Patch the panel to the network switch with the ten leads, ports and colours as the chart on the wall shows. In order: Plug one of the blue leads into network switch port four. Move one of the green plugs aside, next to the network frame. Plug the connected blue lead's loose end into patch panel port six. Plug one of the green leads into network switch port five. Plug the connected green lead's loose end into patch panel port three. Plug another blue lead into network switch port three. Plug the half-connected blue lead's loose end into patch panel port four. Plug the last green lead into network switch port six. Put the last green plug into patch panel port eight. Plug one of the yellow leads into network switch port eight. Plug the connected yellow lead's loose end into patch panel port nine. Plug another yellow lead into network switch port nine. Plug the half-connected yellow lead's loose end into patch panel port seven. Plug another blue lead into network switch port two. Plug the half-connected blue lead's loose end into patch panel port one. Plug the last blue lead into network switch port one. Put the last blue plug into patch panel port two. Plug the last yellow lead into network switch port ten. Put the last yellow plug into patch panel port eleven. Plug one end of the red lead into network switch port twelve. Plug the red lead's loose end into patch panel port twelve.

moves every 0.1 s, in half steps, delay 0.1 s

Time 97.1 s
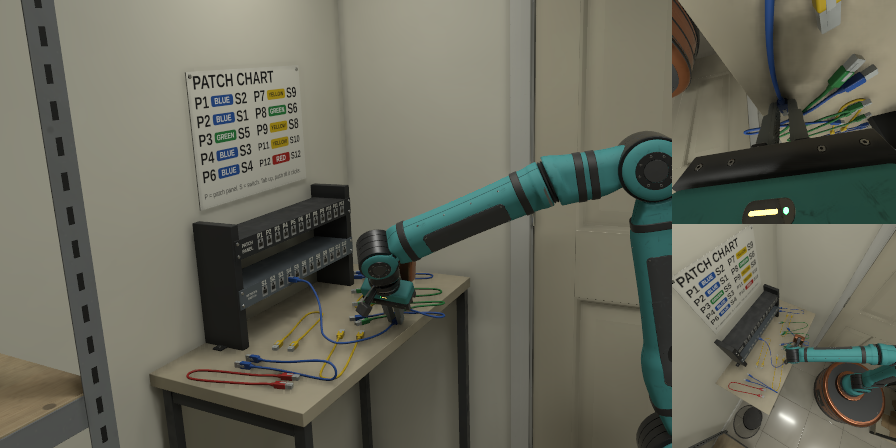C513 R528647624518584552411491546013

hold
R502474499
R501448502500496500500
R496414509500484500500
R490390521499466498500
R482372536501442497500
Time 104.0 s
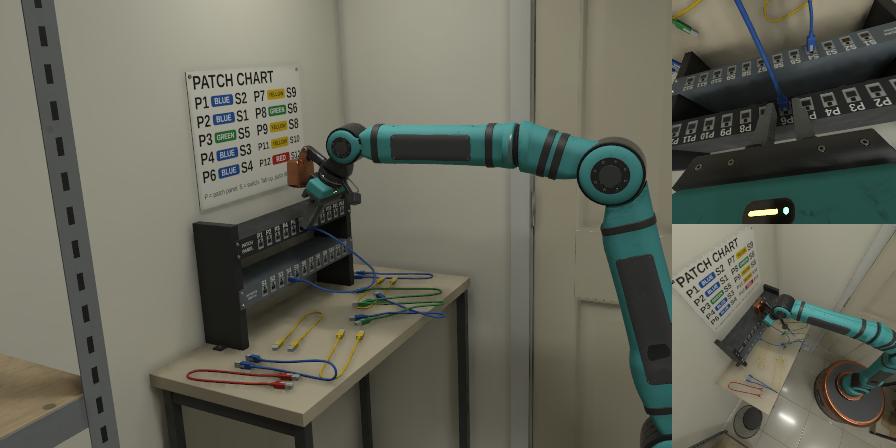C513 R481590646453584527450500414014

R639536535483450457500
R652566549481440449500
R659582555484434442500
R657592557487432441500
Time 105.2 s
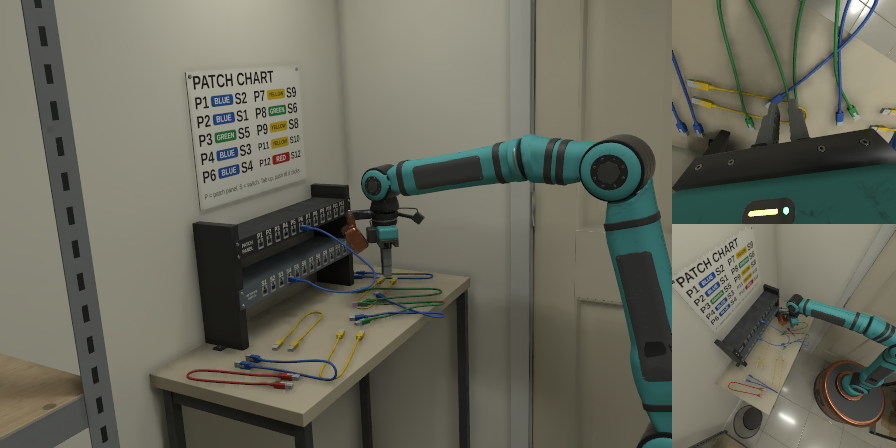C513 R526633661500600499511499401014

R502510498
hold
hold
hold
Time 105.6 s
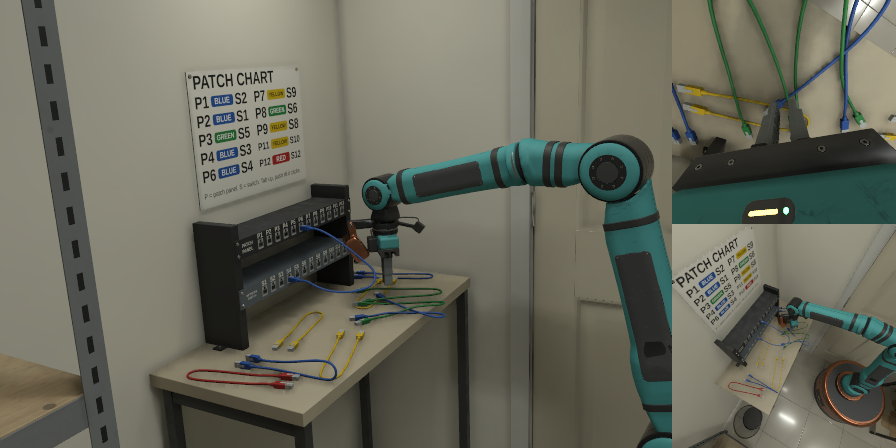C513 R526636661500600500511500401014

R502518496
R503540494
R501556490
R501558490
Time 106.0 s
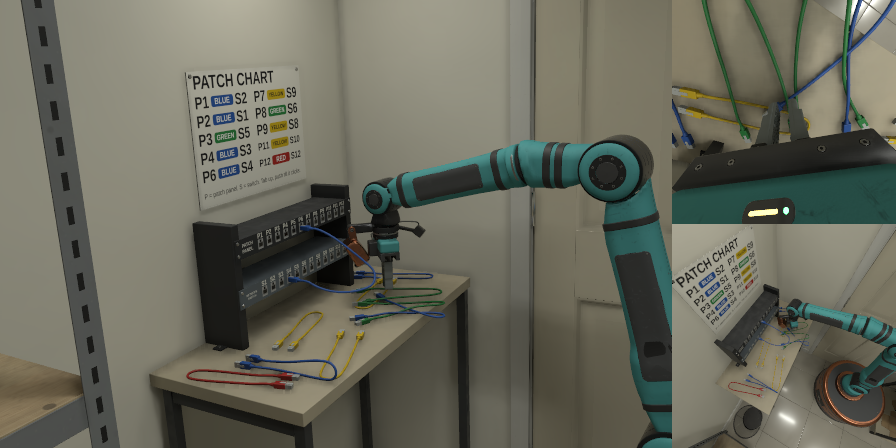C513 R526641660500600500511500401014

R503542492
hold
hold
hold
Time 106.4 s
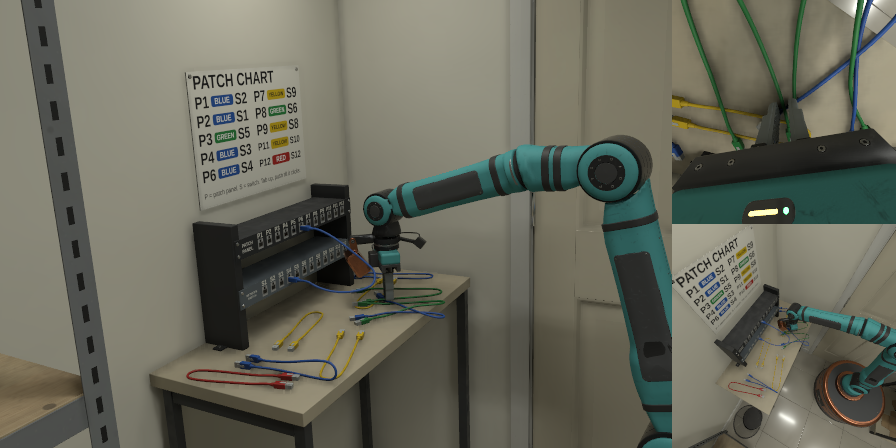C513 R526645659500600500511500401014

hold
R500508498
R500512498
R500516498
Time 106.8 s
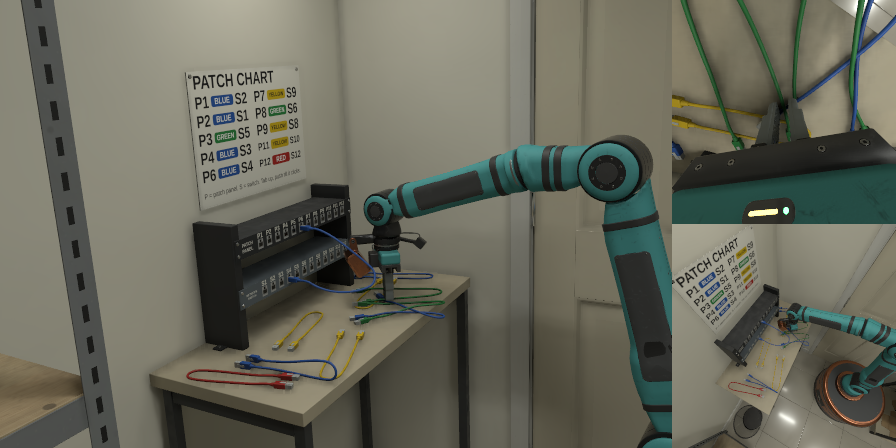C513 R526645659499600501511501401014

R502520498
R502498498500500500500
hold
R502498498498500498500
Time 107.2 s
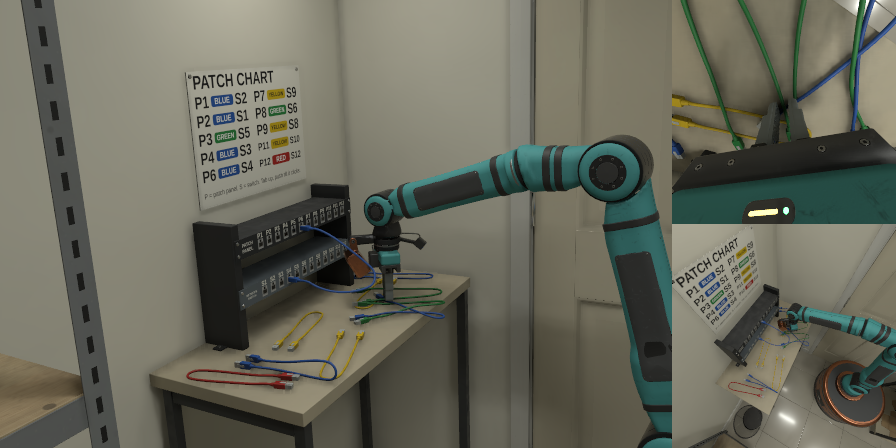C513 R526645659499600501511501401014

hold
hold
hold
R500498498498500500486
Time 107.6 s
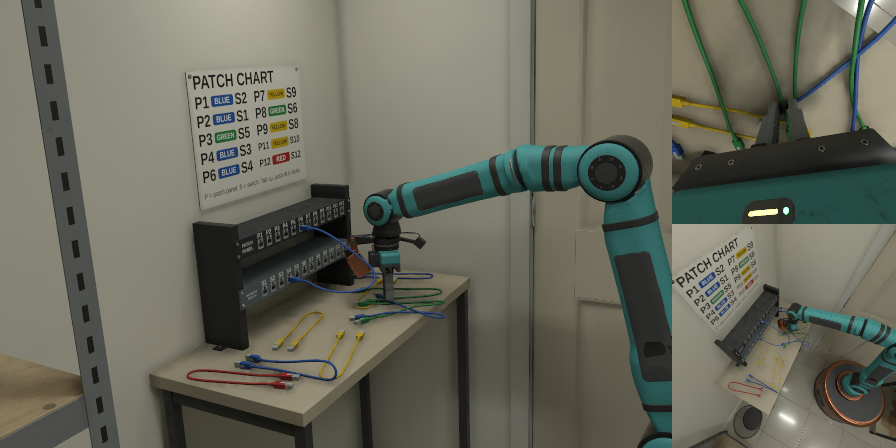C513 R526645659500600501511501401014

R502498498498498500500
hold
R502498498
hold
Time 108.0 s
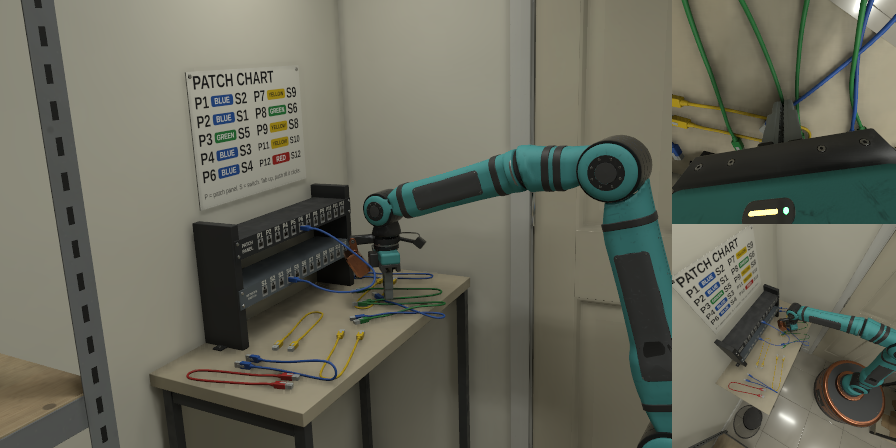C513 R526645659500600500512500401003

hold
hold
R498494496
R490478485500494500500
R475462469500486500500
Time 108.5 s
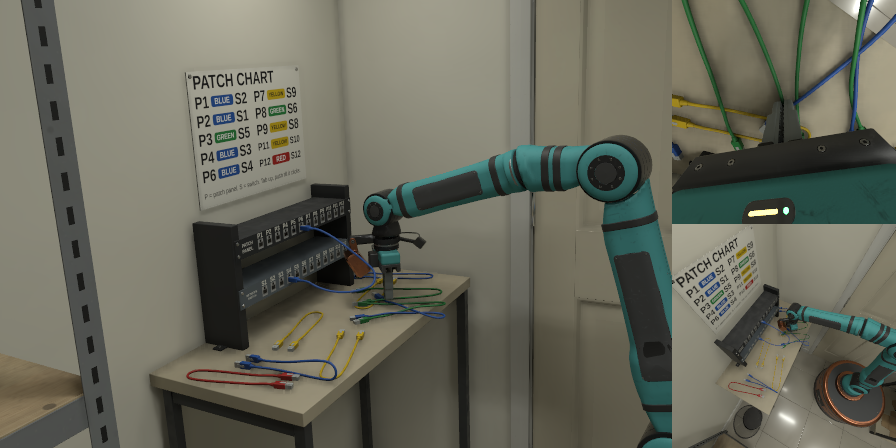C513 R526645659500600500512500401003

R453472444500474500500
R438496424498466500500
R443526433498470500500
R460542452498478500500
